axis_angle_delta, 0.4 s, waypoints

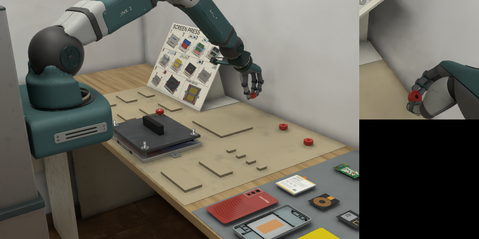R 775 192 88, 12 3 -99, 96 24 12, 21, tips 15 29 124, 24 64 125, 7 65 126. Base. Camera -200 -924 568, 48 80 -36, 85 -53 -3

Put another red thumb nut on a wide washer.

position: -15.8 4.6 1.7; rotation: 0.00 0.04 1.00 7.9; gripper: 0.6; thumb: 0.1 1.1 -0.3; index: -0.1 -0.4 -0.1; middle: 0.0 -0.6 -0.2
